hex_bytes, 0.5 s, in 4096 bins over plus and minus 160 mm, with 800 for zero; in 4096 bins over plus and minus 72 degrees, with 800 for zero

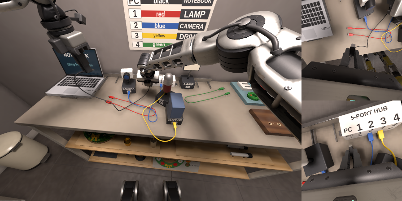R -7 366 490, 5 87 50, 99 0 -10, 11. L -248 191 358, 5 99 9, 87 0 -49, 15. Base. Head 0 46. Camera 422, 0 72 70, 100 0 0

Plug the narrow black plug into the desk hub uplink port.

81281389C800800800FFF80580080682980068AFFF800800800800800
